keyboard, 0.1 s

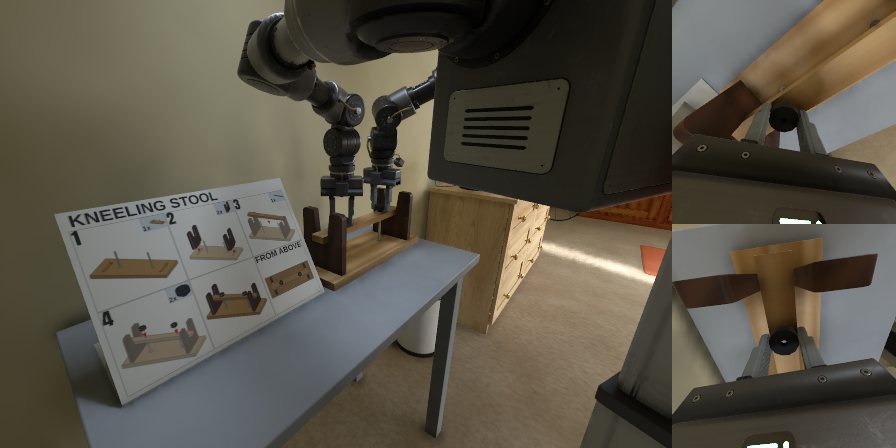R 142 253 931, 0 100 0, 81 0 -58, 37. L 15 254 790, 0 100 0, 100 0 -2, 36. Base. Camera 393, 0 32 95, 100 0 0

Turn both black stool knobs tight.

R> e13 x36 L> e13 x35
